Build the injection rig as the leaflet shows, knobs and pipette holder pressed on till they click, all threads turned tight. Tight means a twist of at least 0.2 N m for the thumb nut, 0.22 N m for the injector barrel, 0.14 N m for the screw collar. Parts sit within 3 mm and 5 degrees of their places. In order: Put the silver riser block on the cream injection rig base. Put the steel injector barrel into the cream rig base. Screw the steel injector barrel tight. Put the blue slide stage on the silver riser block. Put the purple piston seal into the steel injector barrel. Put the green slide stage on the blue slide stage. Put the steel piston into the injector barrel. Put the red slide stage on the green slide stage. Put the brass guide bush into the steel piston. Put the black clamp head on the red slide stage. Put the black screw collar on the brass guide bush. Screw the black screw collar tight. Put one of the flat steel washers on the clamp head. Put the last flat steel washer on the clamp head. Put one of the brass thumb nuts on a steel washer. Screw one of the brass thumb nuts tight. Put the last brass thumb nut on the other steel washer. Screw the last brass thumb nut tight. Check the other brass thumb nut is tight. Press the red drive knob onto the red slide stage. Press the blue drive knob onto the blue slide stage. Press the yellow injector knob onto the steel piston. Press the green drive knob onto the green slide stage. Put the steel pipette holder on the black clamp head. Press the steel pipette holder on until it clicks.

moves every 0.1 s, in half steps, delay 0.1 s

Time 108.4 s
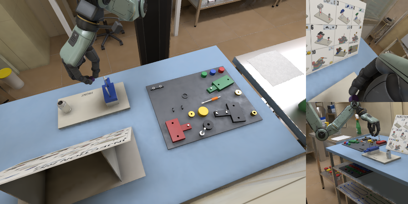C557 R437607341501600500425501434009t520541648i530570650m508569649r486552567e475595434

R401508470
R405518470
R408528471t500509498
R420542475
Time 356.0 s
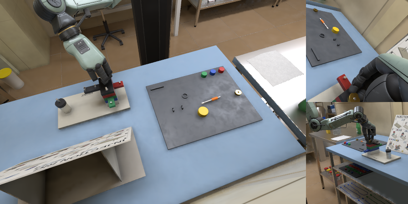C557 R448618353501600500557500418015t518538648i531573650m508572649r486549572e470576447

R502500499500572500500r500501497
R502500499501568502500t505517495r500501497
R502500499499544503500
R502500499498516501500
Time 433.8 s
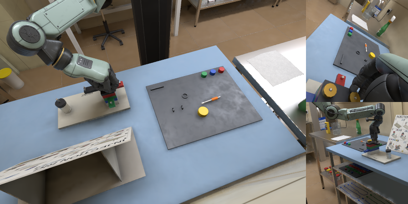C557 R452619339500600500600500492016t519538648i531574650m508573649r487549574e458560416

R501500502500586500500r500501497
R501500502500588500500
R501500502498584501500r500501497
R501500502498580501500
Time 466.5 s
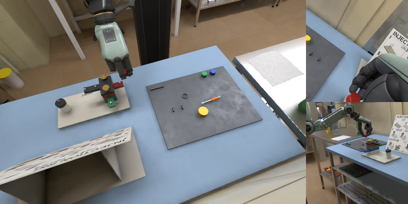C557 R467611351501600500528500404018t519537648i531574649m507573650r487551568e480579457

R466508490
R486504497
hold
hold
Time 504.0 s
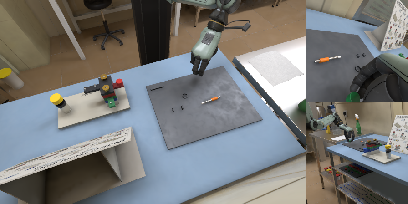C557 R546633372500600500437501422018t520538649i531577650m508575649r487551568e499578457

R416466459498500501500t500509497
R414470460i499495499
R414472460m500496499
R412476461
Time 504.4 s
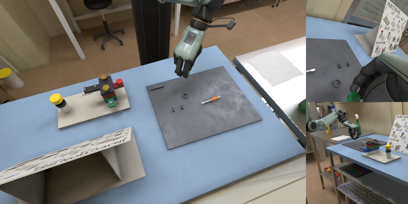C557 R527626363501600500437501422018t519539648i530577650m508575649r487551568e493579459

R411478459
R411480457
R412480456
R411482459
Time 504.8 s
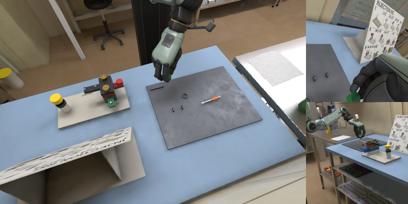C557 R507621353501600500437501422018t519539648i530576650m508575649r487551568e490579458

R411482459
R411484457
R411484457
R411486457
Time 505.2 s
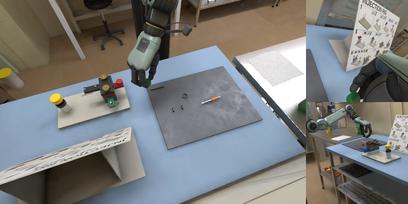C557 R487617344500600500437501422018t519539648i530576650m508575649r487551568e487578453

R411488457
R411492457
R417494461
R427498465
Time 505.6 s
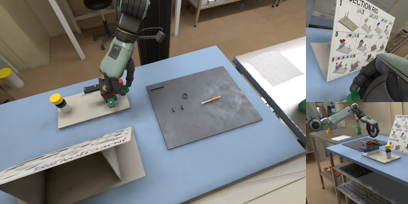C557 R467615335500600500437501422018t519539648i530576650m508575649r487551568e484577445

R440502471
R454510478
R470510486
R489504494
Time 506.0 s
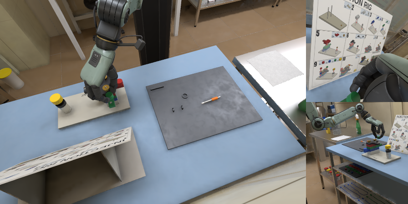C557 R456617330500600500437500422018t519539648i530576650m508575649r487551568e481575440

R499500498
hold
hold
hold
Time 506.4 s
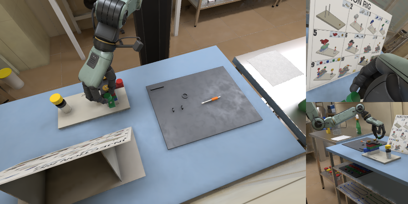C557 R456617329500600500437500422018t519539648i530576650m508575649r487551568e481575440

R501514502
R501528502
R501532502
R501526502
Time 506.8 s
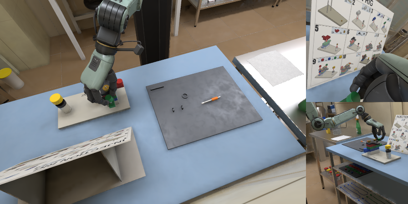C557 R456622330500600500437500422018t519539648i530576650m508575649r487551568e481576441

R501520502
R500512500
R500510500
R500510500
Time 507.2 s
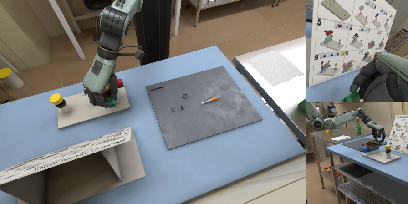C557 R456625330500600500437500422018t519539648i530576650m508575649r487551568e481576442

hold
hold
hold
R500508500t502517495i499490497m500491496r500500501
R500516500t503529490i498484495m499485494
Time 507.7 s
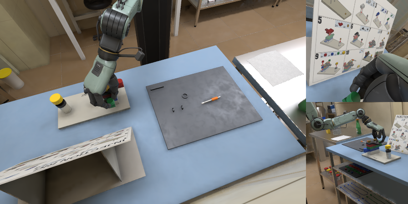C557 R456626330500600500437500422018t519539648i530576650m508575649r487551568e481576442

R501520502t504534486i498482493m499483492
R501522502t504535486r500500499
R501522502502500499500
R501522502t505536485i497485495
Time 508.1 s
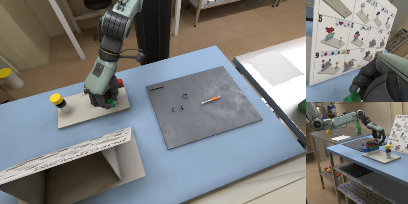C557 R456627330500600499437499422015t519539648i531574649m507573648r487551568e481576441

hold
hold
R503512501
R501504502
R500498500
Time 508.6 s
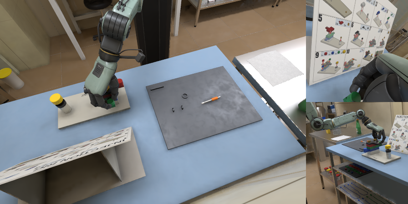C557 R456627330500600499437499422015t519540648i531575649m507574649r487551568e481576442

R500492500
hold
hold
Rt503527490i498487496m500488495
R502492499t501509498i499495499m500496499
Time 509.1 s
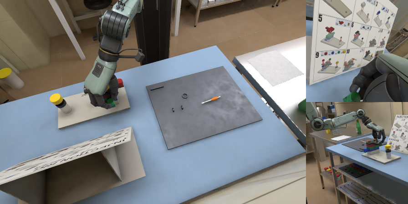C557 R456627330500600500437500422015t519540648i531575650m507574649r487551568e481576442

Rt500499500i500501500m500501500
hold
Rt500500499m500501499
Ri500501500
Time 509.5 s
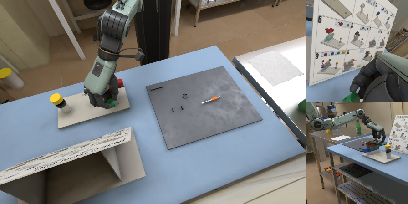C557 R456626330500600500437500422020t519537649i531577650m507576650r487551568e481576442

Rt500498500i500503500m500502500
Rt500492500i500507500m500506500r500499503
Rt500491500m500508500r500499506
Rt501495500i500503500m501505500r500499506
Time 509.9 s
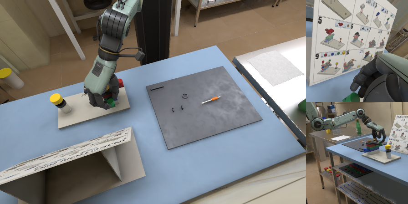C557 R456626330500600500437500422032t519531648i531583650m507582649r487550571e481576442

Ri500499500m501500500r500499507
Rr500499506
R500498500r500499505
hold
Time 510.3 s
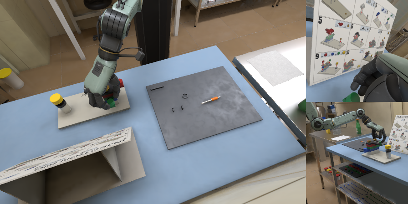C557 R456626330500600500437500422033t520530648i531582650m508582649r487549579e481576442

hold
hold
R500486500
R498470501
R500460500
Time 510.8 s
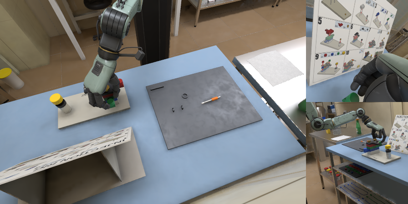C557 R456623330500600500437500422033t520530648i531582650m508582649r487549580e481576441

R500460500
R500476500
R500492500
hold
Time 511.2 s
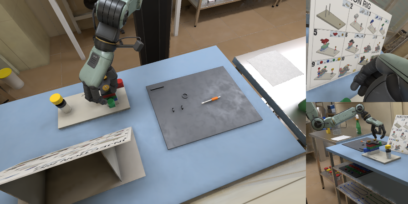C557 R456617330500600500437500422033t520530648i531582650m508582649r487549580e481575441

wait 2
Rt499496501i499506502m499496498
Rt499483503i496521503m498481484
Rt500470502i493533501m499472464
Rt501465499i494531498m500478451
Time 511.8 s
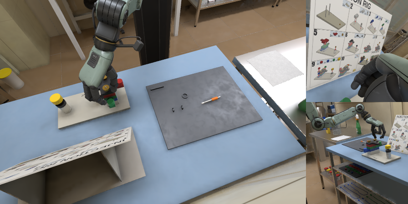C557 R456617330500600500437500422044t519520651i529596653m507568639r487549580e481575440

Rt501473496i493522495m501491460
Rm501498481
Rm501499493
Rm500500496
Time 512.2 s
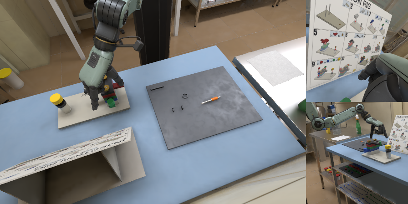C557 R456617330500600500437500422079t520488648i521620650m508552593r487549580e481575440

Ri499505498
Rt500505502i499501500
R513494501500496500500t500509501i499497500
R532488504500490500500t500511501i500494500
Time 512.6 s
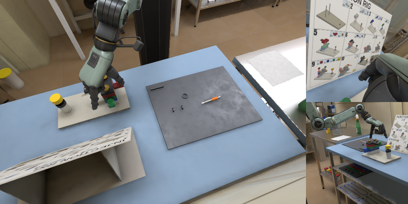C557 R457617330500600500437500422078t520489648i520620650m507553589r487549580e481575441

R554488506500484500500t500510500i500491500
R575492508500480500500i500491500
R589498511500476500500t500505499i500490500
R595504510502474499500t500503498i500489497
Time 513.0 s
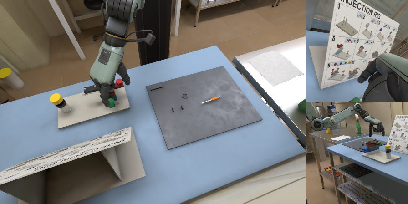C557 R470615331500600500448500414060t520502650i520609650m507553589r487549580e484577444

R597506509501472497500t499506499i500489491
R598508511499472498500t500508499i501490486
R598508511499472498500t500509495i502491484
R597510509499472498500t501511488i502492489
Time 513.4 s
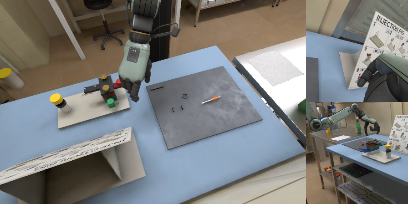C557 R492616334499600500468500405045t520509648i520593638m507553589r487549580e488577448

R597512509502474499500t502511482i502491495
R597514509502474499500t501509485i501490499
R597516509499472498500t501509492i501495500
R597518509499472498500t501509498i501495500
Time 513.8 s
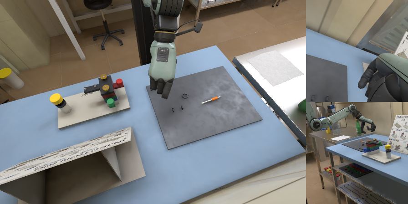C557 R514619336499600500488500401025t522523630i523582631m507553589r487549580e491577448

R595518510501472497500t500509499
R595520510501472497500
R594524508499472498500t500502500
R593526509499474498500t501501500
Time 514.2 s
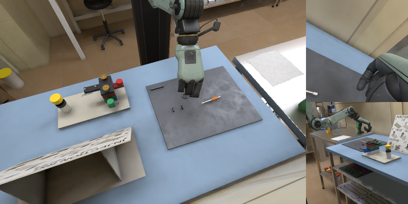C557 R536623338499600500510500400014t522533629i524579631m507553589r487549580e495576446

R588530509499474498500t501501500
R579534508499476498500t500499499i500498499
R559536506501480497500t500499500i499500500
R540538503501484497500t500501500
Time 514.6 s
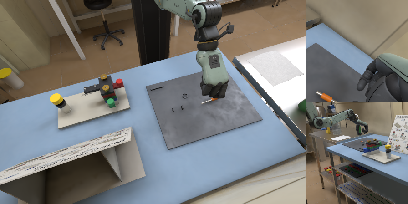C557 R555630340499600500529500404013t523533628i524578630m507553589r487549580e500575442

R522530502499490498500
hold
hold
R498500501499500498500
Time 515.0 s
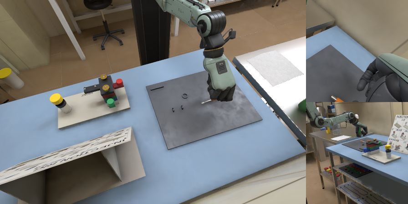C557 R559635341499600500535500406012t523534629i523578631m507553589r487549580e501574442

hold
hold
R499516498
R497540499
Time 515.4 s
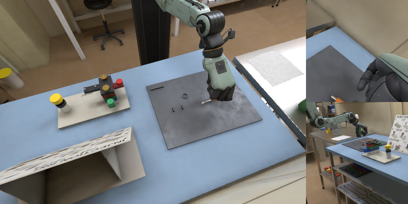C557 R559636341500600500535500406012t523534629i523578631m507553589r487549580e501574442

R497552499
R499550498
R500542500
R499534503
